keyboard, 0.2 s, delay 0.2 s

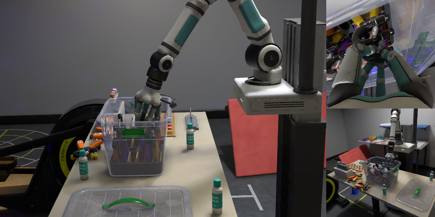R -104 530 1762, -36 93 -4, -89 -35 -28, 14, tips 0 -26 146, 6 -4 146, 8 8 149, -4 7 151, -7 -5 149. Base. Camera 718, -1 26 97, 100 3 0

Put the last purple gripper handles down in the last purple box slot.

> z39 thumb 0 -3 0 index 5 -2 0 middle 3 5 -1 ring -4 5 -3 little -6 -2 0
